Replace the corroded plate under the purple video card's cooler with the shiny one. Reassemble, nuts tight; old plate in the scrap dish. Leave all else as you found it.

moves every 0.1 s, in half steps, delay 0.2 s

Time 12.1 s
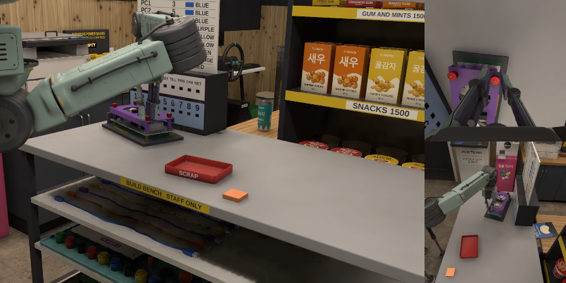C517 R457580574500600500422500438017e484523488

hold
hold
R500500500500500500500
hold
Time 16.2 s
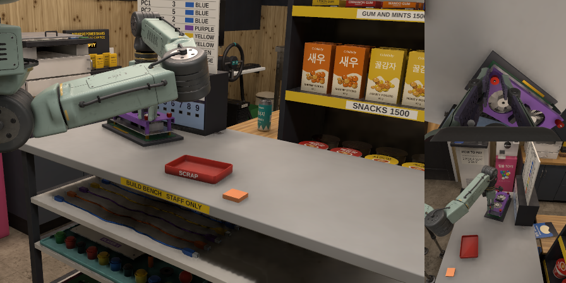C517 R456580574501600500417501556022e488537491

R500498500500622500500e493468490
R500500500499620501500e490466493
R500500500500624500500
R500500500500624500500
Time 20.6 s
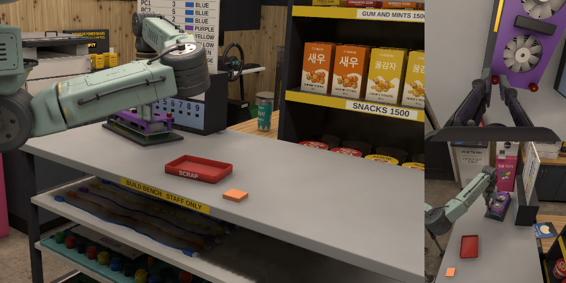C517 R457579574500600500543500590013e488537491

R499500499501378499500e500496497
R499500499500376500500e499494499
R500500500500380500500e501508501
R500500500500376500500e500500500
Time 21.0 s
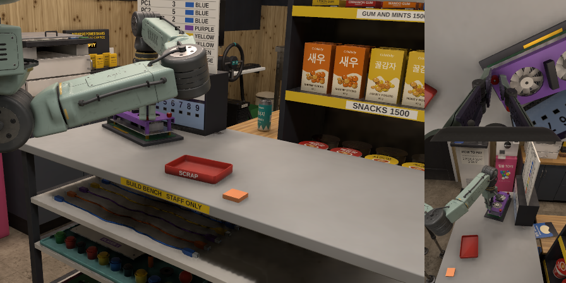C517 R457579574500600500447500585013e488536491

R500500500500376500500e500496497
R500500500500380500500
R500500500500388500510e504522504
R500500500500428500509
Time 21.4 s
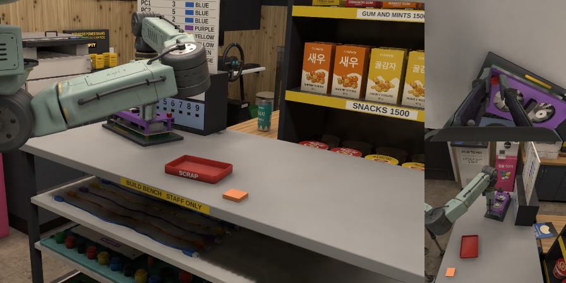C517 R456579574500600500402500522013e488537492

R500500500500472500500
hold
R500500500500508500500
R500500500500550500500
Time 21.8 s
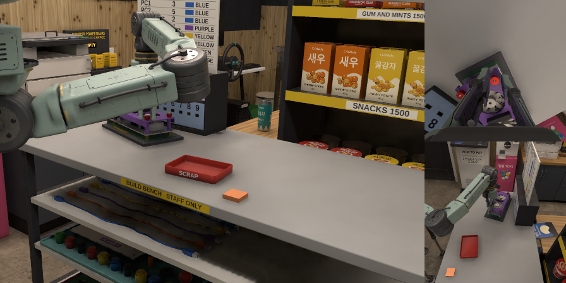C517 R457579574500600500402500479023e488539492

R500500500500594500500e496478496
R500500500500618500500
R500500500500620500500e495468489
R500500500500624500500
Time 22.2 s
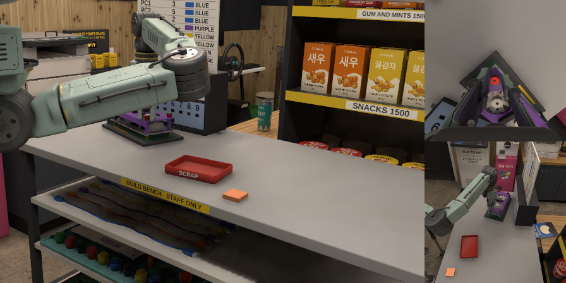C517 R456579574500600500403500524023e487536491

R501498501500622500500e492466491
R501500501500622500500
R500500500500620500500e489464491
R500500500500622500500e496484496
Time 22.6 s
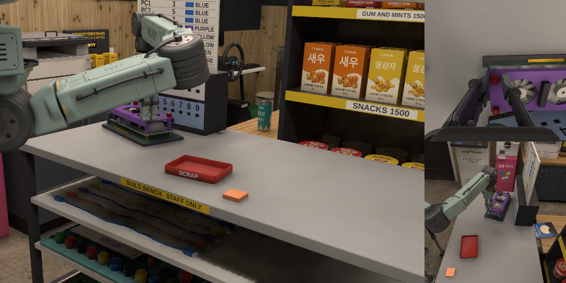C517 R457579574500600500469500595023e486529490

R500498500500622500500
R500500500501622501500e501502499
R501500499500624500500e501504499
R501500499500624500500
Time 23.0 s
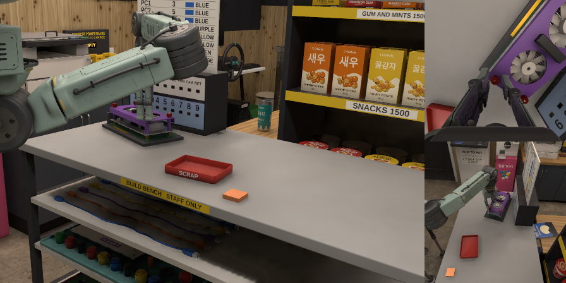C517 R457579574500600500546500589023e485526489

R500500500500624500500e500500500
R500500500500620500500
R500500500500622500500e501506501
R501500499500622500500
